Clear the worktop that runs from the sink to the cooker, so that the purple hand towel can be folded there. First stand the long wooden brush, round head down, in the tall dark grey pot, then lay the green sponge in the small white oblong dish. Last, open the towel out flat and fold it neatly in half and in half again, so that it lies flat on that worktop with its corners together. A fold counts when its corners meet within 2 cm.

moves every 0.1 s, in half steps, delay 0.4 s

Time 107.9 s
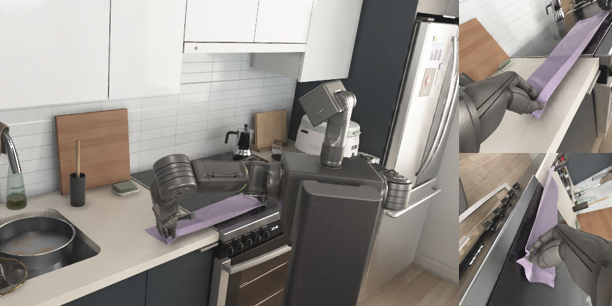C519 R561698677494596528412509453000t513534604i518547606m504544605r489539602l476540592e641638635 L476698591518596521529515405000t512466605i518458606m504460606r489462602l476460591e482610506

R510502501498500501500t500484501i500512500r500517500l501516500 L504498495t500516500i500484499m500483500r500487499l501484500
R508502502t500490500i500513500l502508499 L505498492t500511500i500490499r501492499l501492499
R508502502i500510500r501505499l501503499 Li500497499l501496499
R508502502t500497500i500507500 L505498492m500499500r501497500
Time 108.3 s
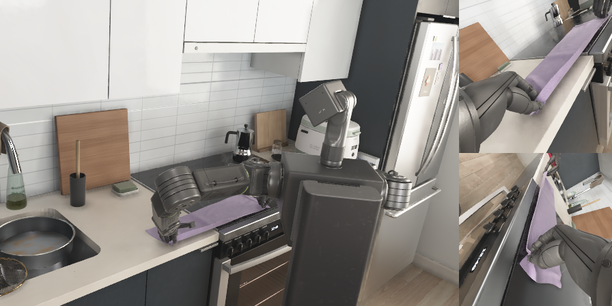C519 R562702676486596522412498453001t513534604i518548605m504547605r489543602l475545592e643643634 L478702589519595527527521406000t512466605i518455606m503457605r489456603l475455592e485616502

R508500502i500505500
R509500504 L504496495
R509498504t501499501i500503501r500498500l500498500 L506494494
R508480502t501505500i500498501m500499500r500496500l500496500 L508478493498502501500
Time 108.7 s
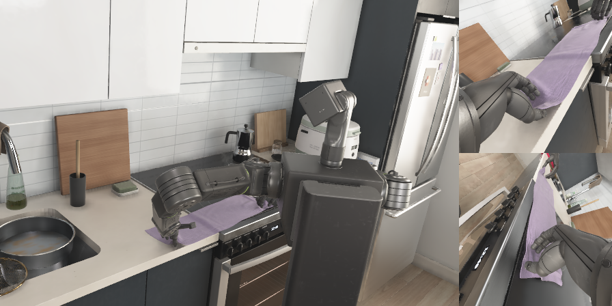C519 R563702677486597521412497453027t512521604i517560605m504559605r489560602l477561592e644643634 L478702589519594527527521406028t512481605i518440605m503440605r489441602l476440592e485615502

R503462498t501509498i500494499m500497499 L509460492497504502500
R499448494t501508498i500494499 L506450499492512507500
R497446490t500495501i500497500m500501500r500503500l500503500 L503450505489518509500
R497454490r500504500 L500458512487522510500
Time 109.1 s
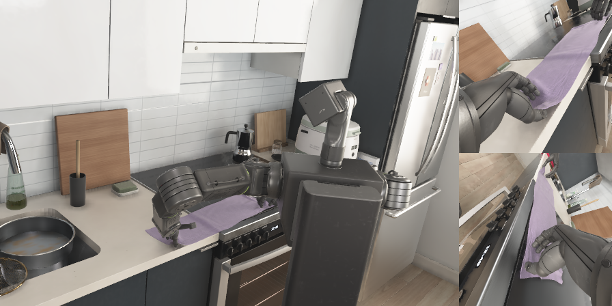C519 R564702677486597521412497453029t512520604i517565605m504559605r489560602l477562592e644643634 L479702588519594527527521406028t513481605i518440605m503440605r490440602l477438592e486615502

R495464491 L500468512489520509500
R497478495 L501480509492514507500
R500486496
hold
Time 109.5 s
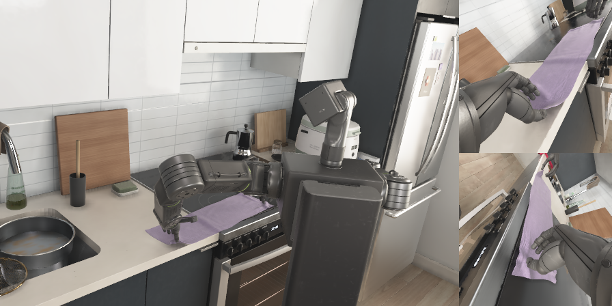C519 R565696677486597522412498453019t513527603i517559605m504557604r489557602l477559592e646640635 L479695588518596522522518404028t513481605i518440605m503440605r490440602l477438592e486606504

hold
hold
hold
R489500486500498500500t500501500i500498500m500499500r500498500l500498500 L502500522508502502500t500498500r500502500l500502500
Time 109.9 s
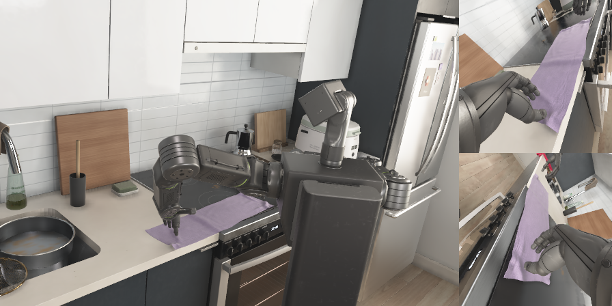C519 R564692676486597522412498453027t513520605i517559605m504559605r489560602l477562592e647638635 L479692589516598516512514402028t513481605i518440605m503440605r490440602l477438592e483598510

R478502471500496500500e489492502 L502502550516504504500t500493499i500502500m500502500
R462504453500492500500 L504504584527508510500t500498500i500501500
R451504441497488499500 L508506607530510515500t500497500m500501500
R440506431497486499500 L517506622528512523500t500502500i500501500m500501500
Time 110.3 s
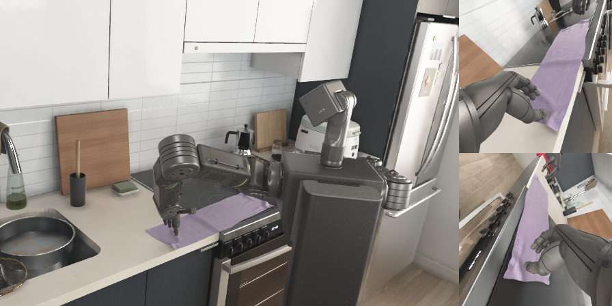C519 R564691676486597522412498453027t513520605i517559605m504559605r489560602l477562592e647638635 L479691589515598516512514402028t513481605i518440605m503440605r490440602l477438592e483597511

R434506425497484499500 L526506629522512529500
R431508420497484499500 L537506632513514534500e434590584
R432508417497484499500 L545504629504516537500e427558619
R432508417495484499500 L551502624494522536500e424522646
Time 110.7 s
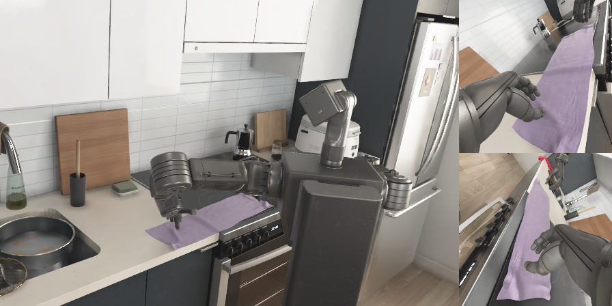C519 R558692669485597520414498449025t513521605i517557605m504558605r489558602l476560592e645637636 L480692603512595528507527404023t513477604i518441605m503442605r490442602l477440592e479609510

R433506419495484499500 L552502614487526536500
R437506426496486498500e442526488 L552504599481530530500
R443504432497488499500e451538485 L550504587479532527500
R449504438499488498500e453536484 L547504574479536520500
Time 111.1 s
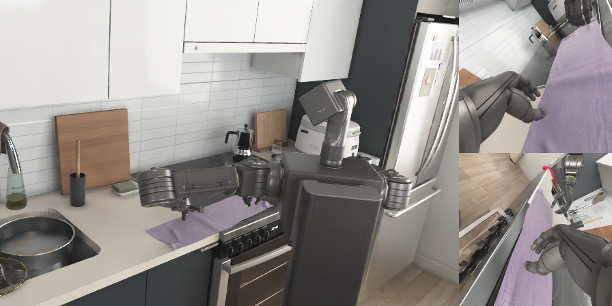C519 R546693657484597518419498442025t513521605i517557605m504558605r489558602l476560592e638638635 L484694624497594533494533406024t512479604i518442605m503442605r490442602l477440592e469624521

R454502443499490498500 L544504565479540515500
R459504447499490498500 L538502556479542508500
R460502452499492498500 L535502551480544505500
R464502456499492498500 L529500545482544501500
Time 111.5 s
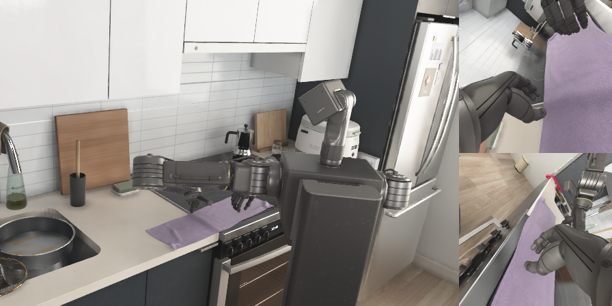C519 R536695646484598514424497436025t513521605i517557605m504558605r489558602l476560592e629640634 L491695640486596525474521406024t512479604i518442605m503443605r490442602l477440592e461624544

R470502462499492498500 L525500538484542500500
R477502469 L520498530487536498500
R483500475500496500500 L518498522492528498500
hold
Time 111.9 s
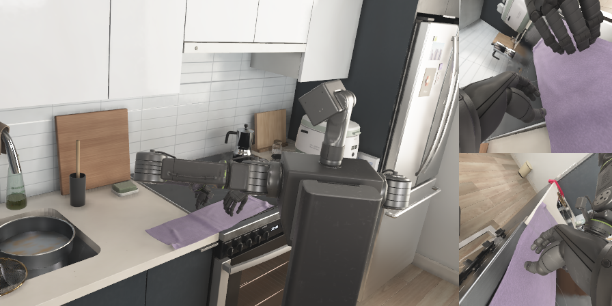C519 R529695638485598513427498432025t513521605i517557605m504558605r489558602l476560592e623643632 L497696649486598517452508413024t512479604i518442605m503443605r490442602l477440592e459626559

hold
L504498500
L503498498500502500500
hold
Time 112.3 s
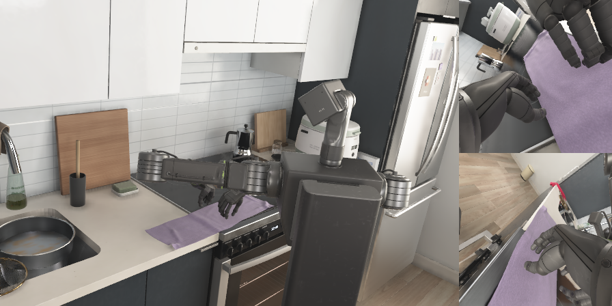C519 R525696634485598512429498429025t513521605i517557605m504558605r489558602l476560592e618644630 L500696654489599512436502423024t512479604i518442605m503443605r490442602l477440592e460628567

hold
hold
hold
R502512496 L501510497
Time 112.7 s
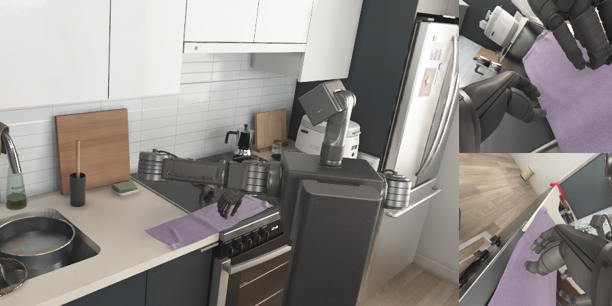C519 R524696633485598512429498429025t513521605i517557605m504558605r489558602l476560592e617644630 L500696654489599512435502424024t512479604i518442605m503443605r490442602l477440592e460629568

R502524496 L501522497
R502530496e494528490 L501528497
R501528497e493530488 L502528499
R502524499 L503524498
R503522498 L503522498
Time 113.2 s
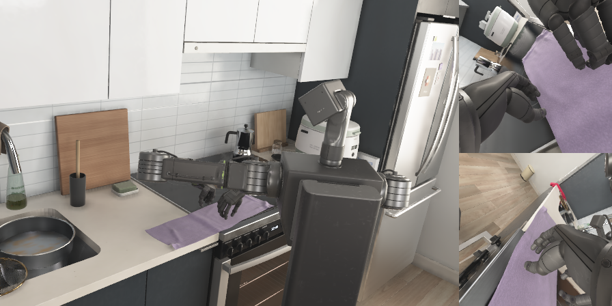C519 R524697633485598512429498429025t513521605i517557605m504558605r489558602l476560592e617644630 L500697654490599512434502425024t512479604i518442605m503443605r490442602l477440592e460629568

L502514496
hold
R502506499
hold
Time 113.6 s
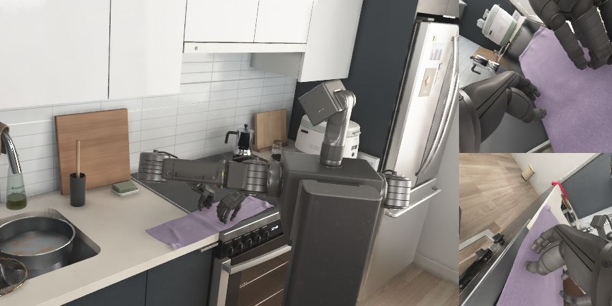C519 R524701633485598512429498429025t513521605i517557605m504558605r489558602l476560592e617648629 L500701654490599512434502425024t512479604i518442605m503443605r490442602l477440592e460630570

Ri501501500 Lt501500501i500500501
Rt501501500
Rt501505500i501496500m500496500r500495500l500495500 Lt501496500i500504500m500505500r500505500l500505500
Ri500497500 Lt501495500i500505500
Rt501506500i500496500m500496500r500495500l501495500 Lt501496500i500503500m500503500r500506500l500506500
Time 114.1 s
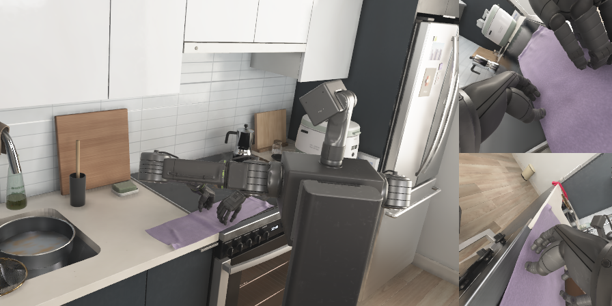C519 R524702632485598512429498429025t512520605i517557605m504558605r489558602l476560592e616649628 L500702654490599512434503425024t512479604i518443605m503443605r490442602l477440592e460630570

Rt501501499i500500501m500501500r500496500l501497500 Lt501495499i500502500r500505500l500505500
Rt502506499i500498500m500499500r500496500l500497500 Lt501490498i500505499m500502499r500505500l500505500
Rt502510497i500496499m500498499l500497500 Lt501489497i500506498
R503504501t501510498i500496499 Lm500502499
R503502501 L499502498m500502500r500502500l500502500
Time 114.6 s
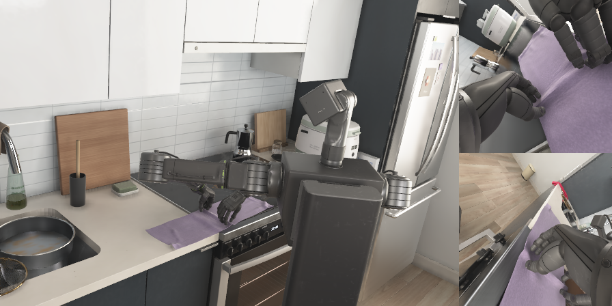C519 R524702632485598512429498429019t511523605i518554605m504554605r489553602l477555592e616649628 L500702654490599512434503425016t512476605i517446605m503447605r490447602l477445592e460630570

Rm500499500r500499500l500499500 L502500499
Rt500502499i500499500m500498500l500499500 Li500501501
Rt500502499i500499500r500498500l500498500
Rm500498500 Lt501498500m500501500r500501500
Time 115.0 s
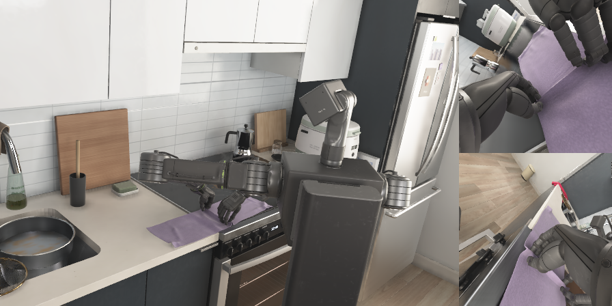C519 R524702632485598512429498429007t513532602i517550604m504553604r489550602l477551592e616649628 L500702654490599512434503425002t513465602i517452603m503449604r490451602l476450592e460630570

Ri500499500 L501500497i500501500l501501500
Lt501496499m500502499r500502500
Rt500502500 Li500502500l500502500
hold
Ri500499500m500499500r500499500 Lm500501500
Ri500498500l500499500 Lr500501500
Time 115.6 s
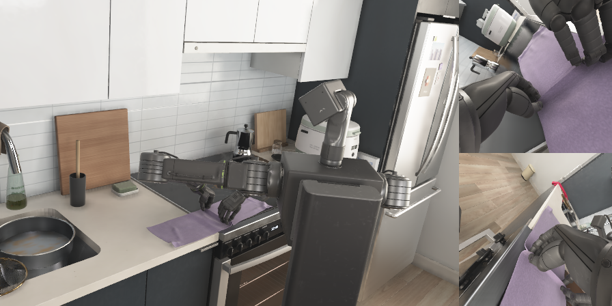C519 R524702633485598512429498429001t513536601i517548604m504550604r489548602l477549592e616649628 L500702654490599512434503425001t513465602i517453604m503451605r490454602l477452592e460630570

R502498499t500502499 L501500497t501496499
R502486499t500503499m500499500r500499500l500499500 L501488497i500503499m500501500
R501472497l500499500 L500474496
R498460497t500501500r500499500 L500460496t500497499i500502499l500501500
R499452494t500498501i500499500l500499500 L500452493t500499500i500501500
R499454494t500497501i500500501r500499500 L500452493t500501500
R500458496t500498501 L501456495i500501500
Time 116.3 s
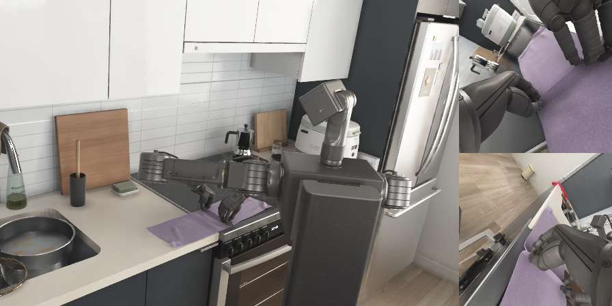C519 R524702633485598512429498429000t513536602i517548604m504549604r489546602l477548592e616649628 L500702654490599512434502425000t513465603i517453604m503452604r490456602l476454592e460630570

R501470497m500500501l500499500 L502470496r500501500
Rt500501500i500499499r500499500
Rt500503499i500498499m500499500l500499500
Rt500501501i500496500m500496500r500495500l500495500
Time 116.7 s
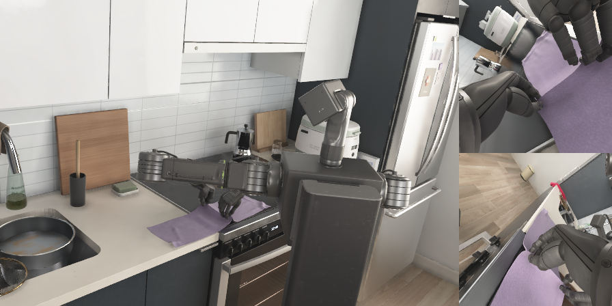C519 R524696632485598512429498429001t513535603i517548605m504549604r489545602l477547592e617646629 L500696653489599512434502424000t513465603i517453605m503452604r490456602l476455592e460628567

Ri500498501r500498500l500498500
Rt500500502i500497501m500496501
Rt500491501i500508500m500508500r500511500l500512500
Rt500485500i500514499m500514500r500515500l500517500
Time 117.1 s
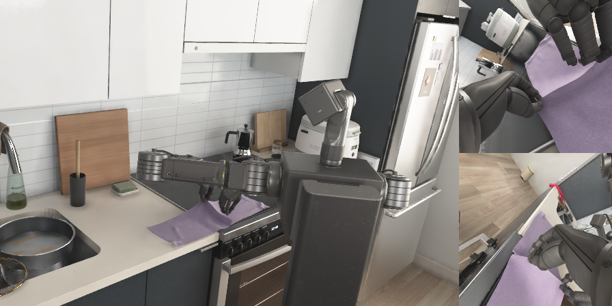C519 R523692632485598512429498429000t513535603i517547604m504548605r489544602l477546592e617644630 L500692653490599512434502425000t513466603i517454605m503453604r490457602l476455592e460628566

Rt500484500i500516500m500516500r500517500
Ri500511500r500511500l500509500
Rr500506500l501506500
hold
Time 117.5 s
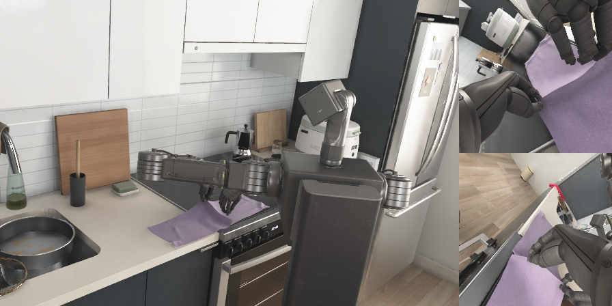C519 R523692632485598512429498429000t513534605i517545606m504545606r489542602l477544592e617644630 L500692653490599512434502425000t513466603i517454605m503453604r490457602l476455592e460628566

Rr500501500
hold
hold
hold
